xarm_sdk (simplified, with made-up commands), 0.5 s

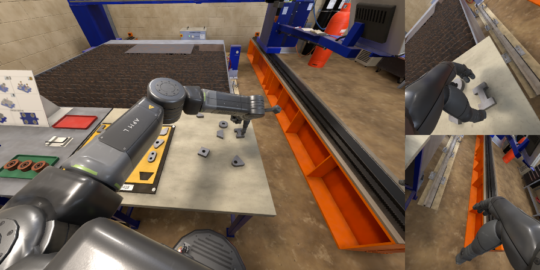R 333 -401 1061, 0 0 -100, 100 0 0, 96, tips 15 -12 123, 21 106 124, 4 106 125, -13 107 122, -28 104 102. L 622 21 912, -1 0 -100, -92 -39 1, 71, tips 15 -4 124, 24 -90 126, 6 -90 125, -10 -40 66, -22 -39 60. Base. Head 20 45. Camera 85 25 1392, 64 24 -73, 34 -94 -1
right.set_servo_cartesian([332.9, -401.0, 1061.4, -179.8, -0.1, 90.0])
right.set_gripper_position(850)
right.move_thumb(15.0, -12.1, 123.1)
right.move_index(21.1, 105.7, 124.2)
right.move_middle(4.0, 106.3, 125.3)
right.move_ring(-12.5, 106.7, 121.6)
right.move_little(-28.1, 104.4, 102.2)
left.set_servo_cartesian([622.3, 20.7, 911.7, 179.7, 0.1, -67.2])
left.set_gripper_position(631)
left.move_thumb(15.2, -3.7, 124.5)
left.move_index(23.7, -90.0, 125.6)
left.move_middle(6.3, -89.8, 125.2)
left.move_ring(-10.1, -39.9, 66.0)
left.move_little(-21.7, -39.4, 59.6)
base.move(0.0, 0.0, 0.0)
head.move(20.1, 44.9)

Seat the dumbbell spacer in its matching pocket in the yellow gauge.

right.set_servo_cartesian([332.7, -401.1, 1061.5, -179.9, -0.1, 90.0])
right.move_thumb(14.9, -12.0, 123.1)
left.set_servo_cartesian([624.2, 18.3, 901.8, 180.0, 0.2, -66.0])
left.set_gripper_position(635)
left.move_thumb(15.4, -3.7, 124.5)
left.move_index(23.7, -90.2, 125.5)
left.move_middle(6.3, -89.5, 125.2)
left.move_ring(-10.2, -39.8, 65.9)
left.move_little(-21.7, -39.6, 59.1)
base.move(0.1, 0.0, 0.0)
